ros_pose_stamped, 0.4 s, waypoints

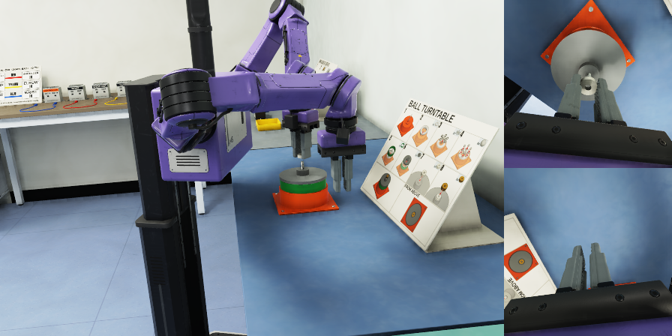R 443 -260 1012, 0 -1 -100, -95 -31 0, 12. L 309 15 1006, 0 0 -100, 83 -56 0, 23. Base. Camera 533 -1303 1385, -26 92 -30, 97 25 -7
right_pose: {position: {x: 0.4425, y: -0.2604, z: 1.0124}, orientation: {x: 0.809, y: -0.588, z: 0.003, w: 0.001}}
right_gripper: {position: 0.0121}
left_pose: {position: {x: 0.3093, y: 0.0155, z: 1.0062}, orientation: {x: 0.884, y: 0.468, z: 0.001, w: 0.001}}
left_gripper: {position: 0.0225}
base: {forward: 0.0000, left: 0.0000, turn_left: 0.000}

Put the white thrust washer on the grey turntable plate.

right_pose: {position: {x: 0.4424, y: -0.2608, z: 1.0122}, orientation: {x: 0.809, y: -0.588, z: 0.003, w: 0.001}}
left_pose: {position: {x: 0.3094, y: 0.0148, z: 0.9990}, orientation: {x: 0.884, y: 0.468, z: 0.001, w: 0.001}}
left_gripper: {position: 0.0000}
base: {forward: 0.0001, left: 0.0000, turn_left: 0.000}
